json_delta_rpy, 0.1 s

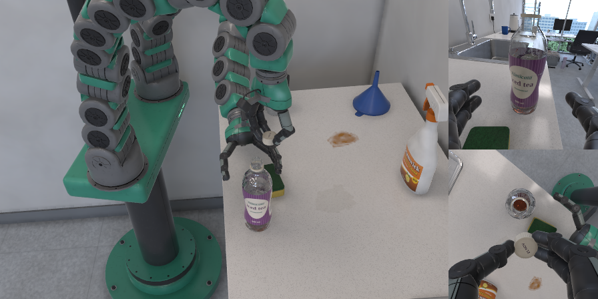R 525 -367 252, 0 0 -100, -79 61 1, 20, tips 0 -18 144, 12 19 146, -12 20 146. L 478 -330 107, 33 -91 -26, -94 -35 0, 112, tips 0 65 145, 12 -64 146, -12 -64 146. Camera 597 -1087 861, -18 73 -66, 98 18 -6

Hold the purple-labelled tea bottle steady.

{"right": {"grip": 0.04}, "left": {"position": {"x": 2.6, "y": -6.7, "z": -0.1}, "grip": 0.80, "thumb": {"thumb_x": 0.0, "thumb_y": -6.0, "thumb_z": 0.0}, "index": {"index_x": 0.0, "index_y": 5.0, "index_z": 0.0}, "middle": {"middle_x": 0.0, "middle_y": 5.0, "middle_z": 0.0}}}
